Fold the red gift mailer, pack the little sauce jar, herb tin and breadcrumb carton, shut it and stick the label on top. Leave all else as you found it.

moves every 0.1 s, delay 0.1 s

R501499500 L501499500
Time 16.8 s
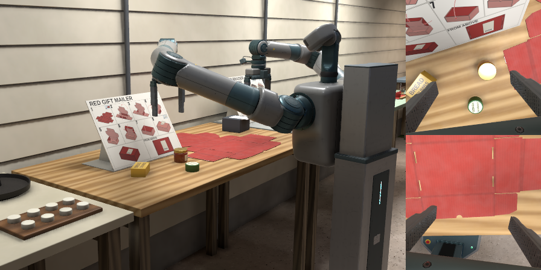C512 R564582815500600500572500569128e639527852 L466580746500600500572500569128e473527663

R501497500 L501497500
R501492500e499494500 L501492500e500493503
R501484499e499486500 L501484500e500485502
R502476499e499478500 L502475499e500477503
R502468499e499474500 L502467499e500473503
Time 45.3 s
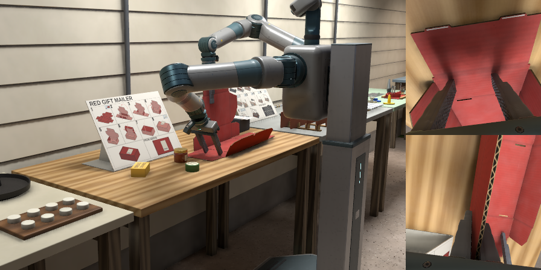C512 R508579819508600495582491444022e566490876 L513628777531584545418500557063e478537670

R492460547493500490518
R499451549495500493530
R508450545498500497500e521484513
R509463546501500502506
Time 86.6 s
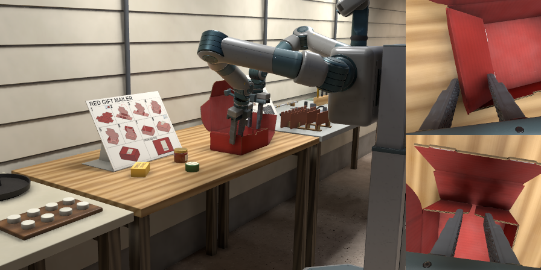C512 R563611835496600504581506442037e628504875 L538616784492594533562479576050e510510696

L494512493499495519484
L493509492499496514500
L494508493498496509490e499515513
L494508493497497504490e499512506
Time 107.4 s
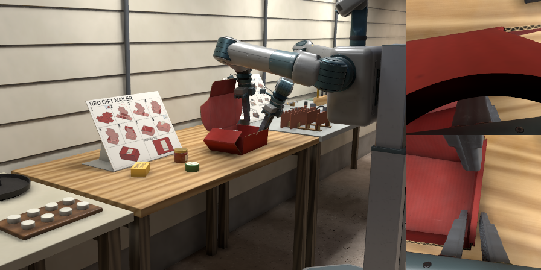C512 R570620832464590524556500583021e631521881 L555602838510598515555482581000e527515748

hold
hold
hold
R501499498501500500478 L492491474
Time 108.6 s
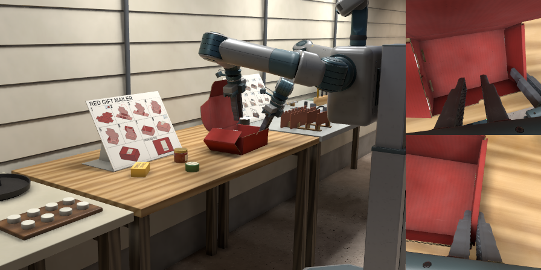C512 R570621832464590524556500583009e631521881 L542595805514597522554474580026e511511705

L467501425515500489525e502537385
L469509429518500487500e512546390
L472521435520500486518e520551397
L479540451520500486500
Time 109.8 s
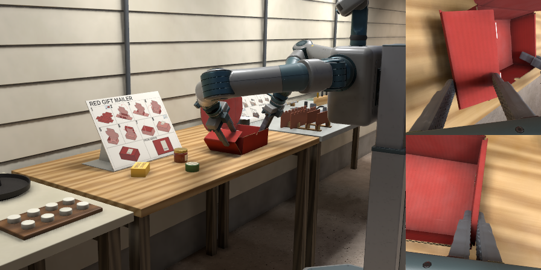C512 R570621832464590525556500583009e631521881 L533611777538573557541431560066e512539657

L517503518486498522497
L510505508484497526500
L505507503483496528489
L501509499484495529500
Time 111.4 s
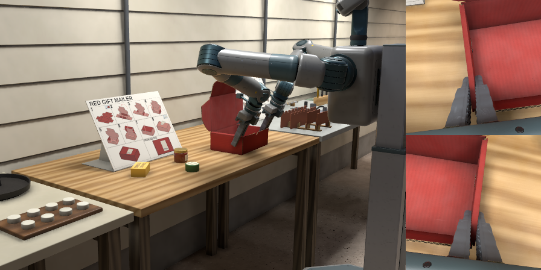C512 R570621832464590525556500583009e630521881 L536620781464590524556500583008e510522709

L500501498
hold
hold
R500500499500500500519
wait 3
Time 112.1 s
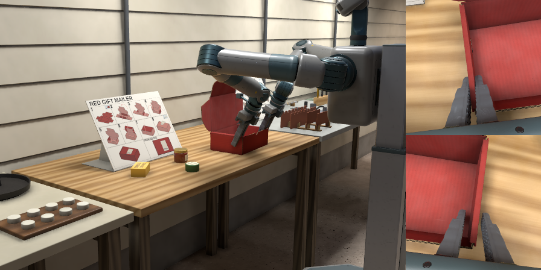C512 R570621832464590525556500583028e630521881 L536620781464590524556500583008e510522708

R501495499
R501477499
R500456499
R495442495498500500500
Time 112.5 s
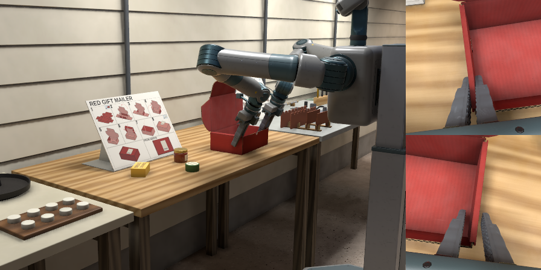C512 R570618832464590525556500583028e630520881 L536620781464590524556500583008e510522708

R488441489497499498500e506454492
R474457477493499496500e489465484
R461475466491499493495
R451490458488499492500
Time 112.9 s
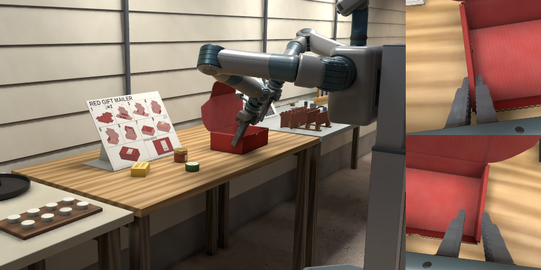C512 R567602829465591522555501583028e633506879 L536620781463590524556500583008e510522708

R447497454487498491489
R446499454487498492500
R447499454487498492494
R447498454487498492500
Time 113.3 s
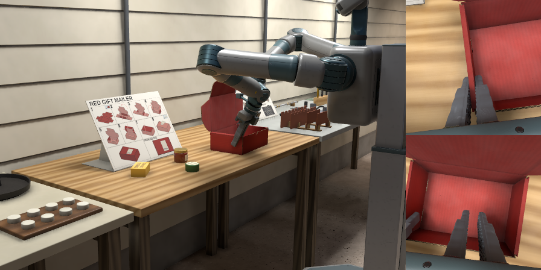C512 R549600814476597507554507584009e620506870 L536620781464590524556500583008e509522708

R447498453487498492491e456521465
R447499453487499492500e456524462
R449501455487499492500e458528461
R460511465490499494500e466531468
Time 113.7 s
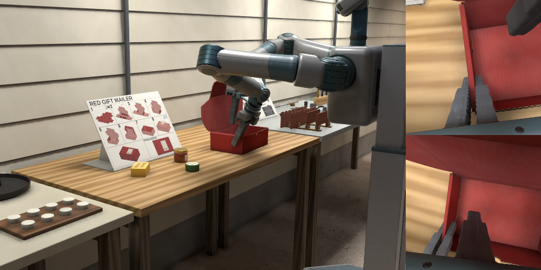C512 R532600799486599493554513583000e605512859 L536620781464590524556500583008e510522708

R473522476493499497500e476529477
R487522489
hold
hold
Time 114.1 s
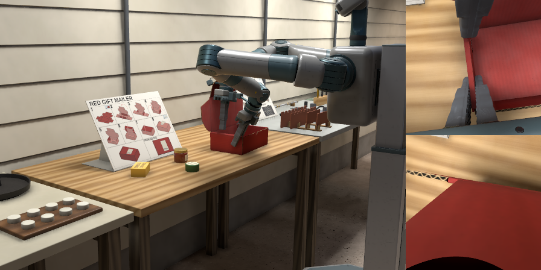C512 R523606791491599486554517582000e596520850 L536620781464590525556500583008e510522708

hold
R502500500500500500500
hold
R501502499 L500501499500499500509
R501506499
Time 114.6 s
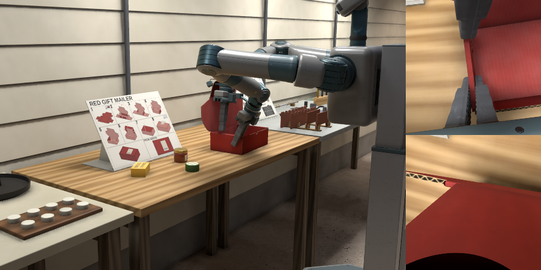C512 R522606791490598485554518582000e596521850 L536620781464590524556500583008e510522708

R501511499
R502515501 L501500499500500500500
R503517503
R504520504 L501500499
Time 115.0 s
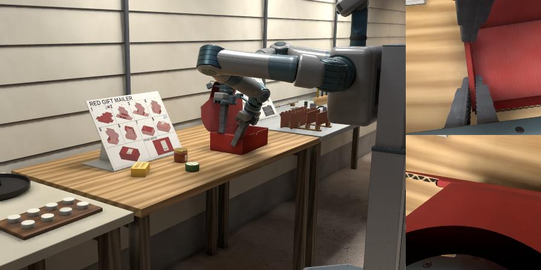C512 R522609791490598485554518582000e596522850 L536620781463590524555500583009e510522708

R504525505
R505528506 L501500499500500500509
R505529506
R505529506
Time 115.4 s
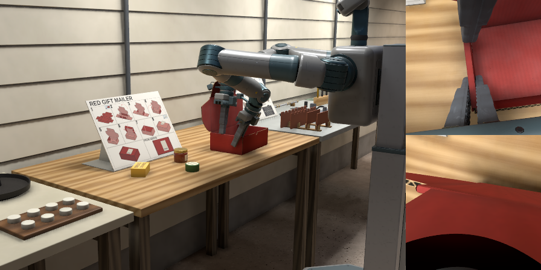C512 R523610791489598484554519582000e596524851 L536621781463590524555500583010e510522709

hold
hold
hold
L499500499
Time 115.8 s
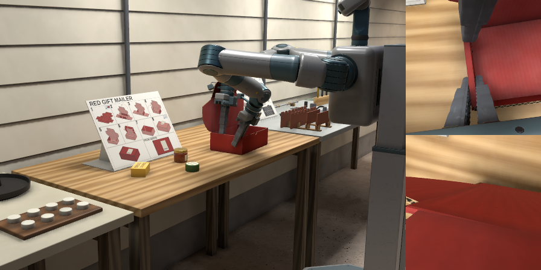C512 R523610791488598482554521582000e597525852 L536620781463590524555500583010e510523709

hold
hold
R502511502 L499500499500500499518
R502495500
R508481504
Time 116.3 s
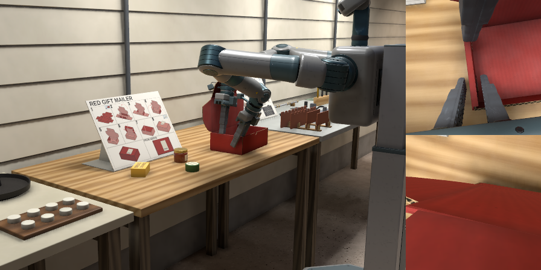C512 R523610791489598483554521582000e597525852 L536621780463590524555500583028e510523709

R515470508
R516469508
hold
hold
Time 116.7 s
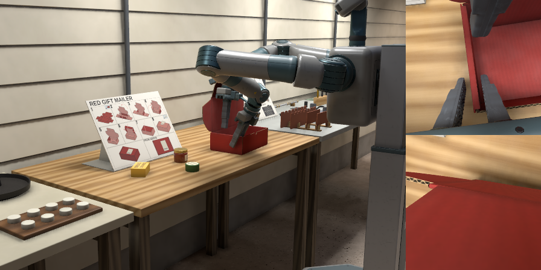C512 R525604793490598485554518582000e599520854 L535621781464590525556500583028e509522708

hold
hold
hold
hold
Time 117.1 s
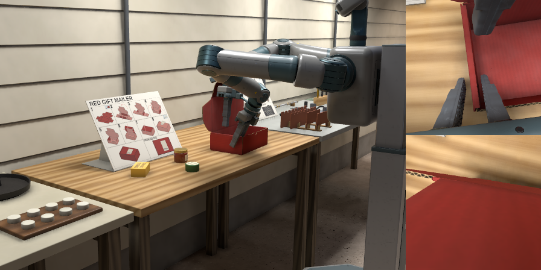C512 R526602794490598485554517582000e599518854 L536621781464590525555500583028e509522708

R503499500 L502499500
R503499501 L503499501
hold
hold
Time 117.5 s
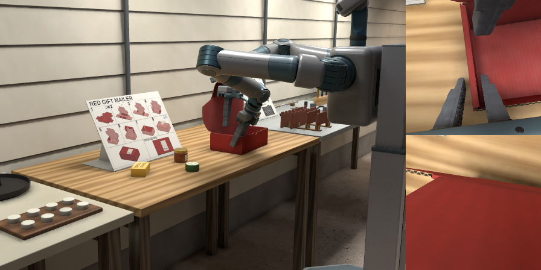C512 R527602794490598485554517582000e599518854 L536620781464590525556500583028e509522708

L502500501
R502499500
hold
hold
L509480495
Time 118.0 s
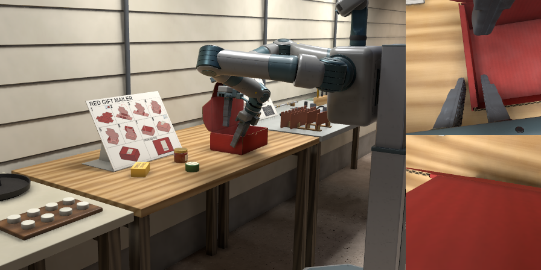C512 R527601794490598485554517582000e600518855 L536621781464590525555500583028e510523709

R503499503 L516461489500500500503e504470496
R515498518 L519445482
R530496536e529495531 L514443477499500499505
R541495551e543494543 L497454469497500497500
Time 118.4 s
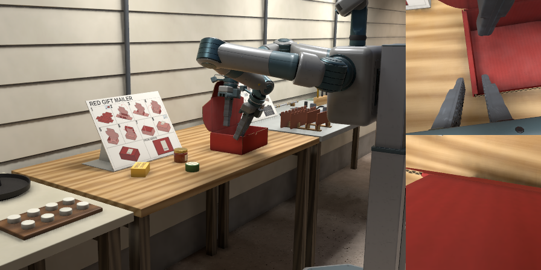C512 R528601796490598486554517582000e601518856 L540609777464590525556499583036e510515707

R546494557500500500510e550495546 L478468463496500495506
R549494556500500500507e553496544 L462481457495500493500
R551492552500500499504e555496541 L453488455495500493506
R555488546e558494538 L451490455495500493500
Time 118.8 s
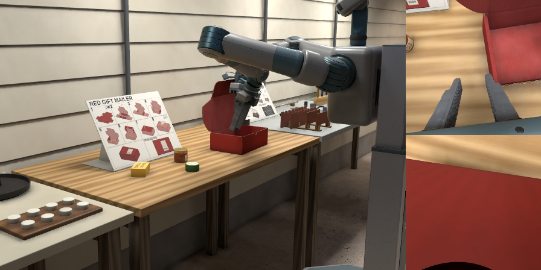C512 R543600814490598486554518582004e616516870 L533599766469593521556500583048e511505689

R559484541500500499522e561492535 L450492457495500493506
R563482537e564492532 L447496463495500493500
R564481536500500500512e566492528 L443502472495501493506
R562480538 L440508481494501493500
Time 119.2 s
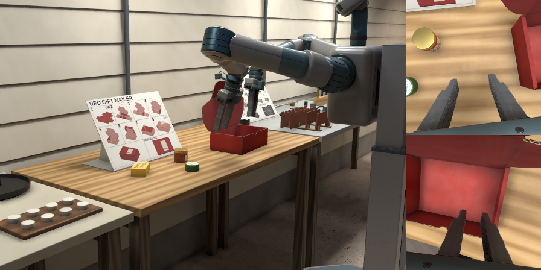C512 R561595828490598485554518582037e635513882 L517597753477596516556499583060e514506665

R559480541500500499511 L438513489494501493506
R550480549 L437515494495500494500
R541481556500500499512e560501513 L436516495495500494506
R533480562e554501509 L436516495495500494500
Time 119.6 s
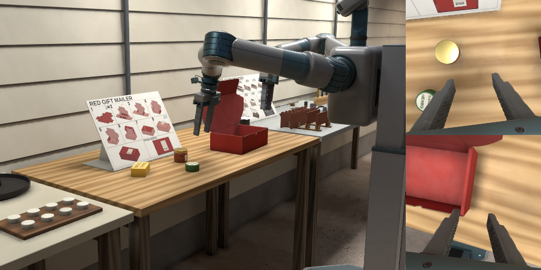C512 R577590839489598485554518582049e658512890 L499600749484598511557499582066e514510660

R529480565500500499511e547501506 L440516495495501495500
R528480566e542502504 L457511497497501496500
R526481563 L476506498
R520486546
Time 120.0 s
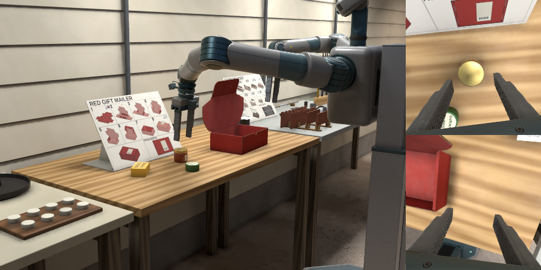C512 R587583863490598485554518582072e675512893 L479606747492600506557499582072e512514665

R512491525501501500500
R505496509 L501499500
hold
hold
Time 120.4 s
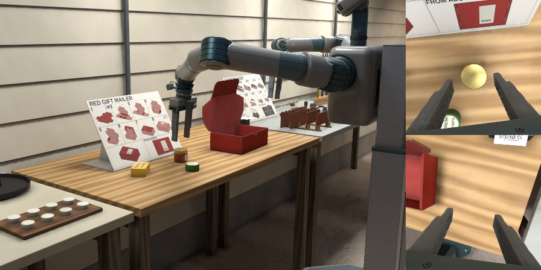C512 R591580872490598485555518582072e683513893 L478606747492600506557499582072e512514666

hold
hold
hold
R500499498
hold
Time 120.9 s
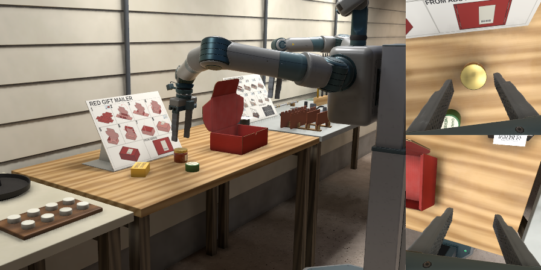C512 R591580872490598486555517582072e683513893 L478606747492599506557500582072e512514666

hold
hold
hold
L501515500
L502530500
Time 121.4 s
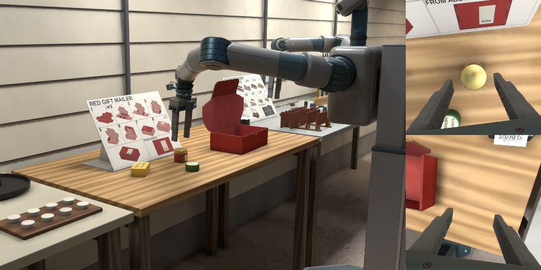C512 R591580872490598486555517582072e682513893 L478606747492599506557500582072e512514666

L502540500
L501538500e495517512
L501535500
L501532499
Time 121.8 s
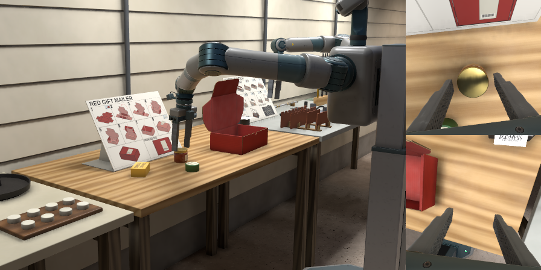C512 R591580872490598486555517582072e682513893 L478618748492600506557500582072e510519668

L501525499
L501517499
hold
hold
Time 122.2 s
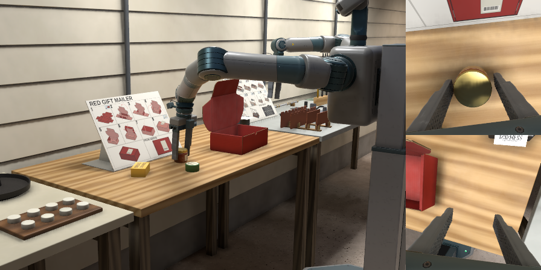C512 R591580872490598486555517582072e682513893 L478626747492600506557500582072e510523670

L501501500
L501500500500500501493
hold
L501499499500500500493
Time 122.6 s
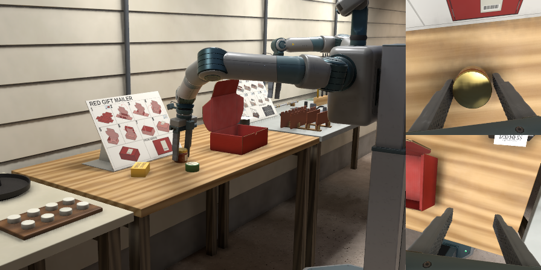C512 R591580872490598486555517582072e682513893 L478627748492599506557500582068e509524670

L501499499500500500493
L501499499500499500493
L501499499500500500493
hold
L501499499500500500493
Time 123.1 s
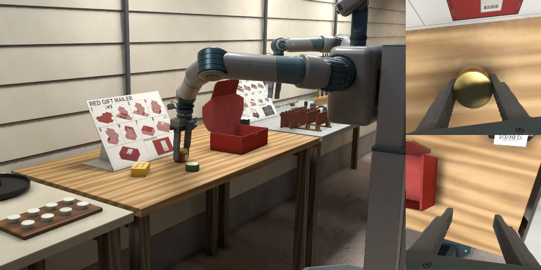C512 R591580872490598486555517582072e682513893 L478627748492599506557500582057e509524670

L501496500500500500504
L502480501
L504462503
L511446510e504472499
L520441516
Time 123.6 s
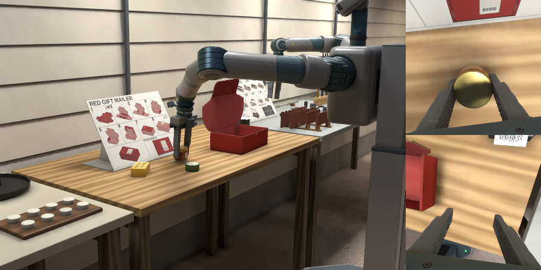C512 R591580872490598486555517582072e682513893 L478625748492599506557500582056e510522669

L531445525
L539454533
L545468540
L550481544e499484540
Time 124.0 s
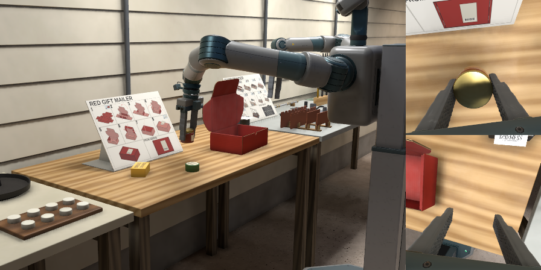C512 R591580871490598486555517582072e682513893 L486605755491599506557500582056e511512671

L553491545500499500500e499487546
L555496546e500490550
L555498546e502490552
L555499547e504492556
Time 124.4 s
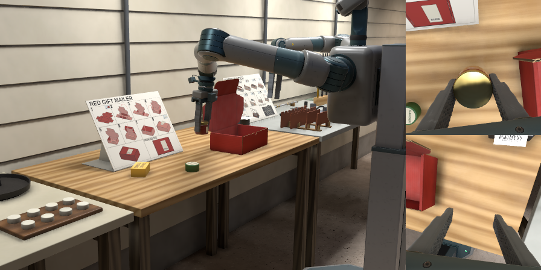C512 R591580872490598486555517582072e682513893 L502601769491599505556501583056e511507684

L555499547e506493557
L555499547e508496559
L554499546e510497558
L554499546e513498559
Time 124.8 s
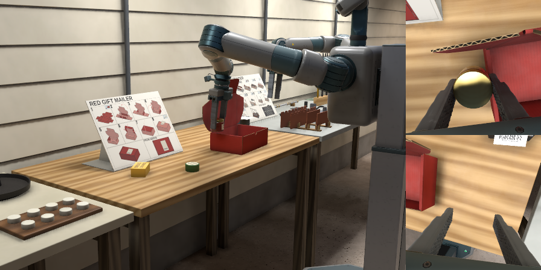C512 R591580872490598486555517582072e682513893 L519601785491599505556501583056e512504702

L554499546e516498559
L555499546e519499560
L554498547e522500560
L554498547e525501560
